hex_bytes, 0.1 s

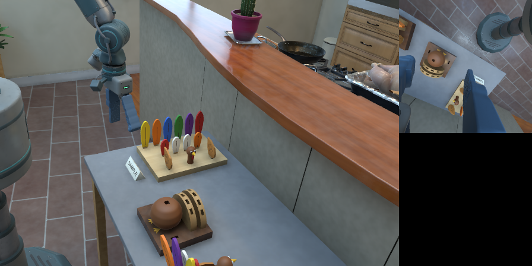R -203 546 955, 0 100 0, -68 0 73, 90. Base. Camera 912, 4 52 86, 100 -9 0

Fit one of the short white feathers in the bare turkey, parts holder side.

8037FB8018008008000008246908A0
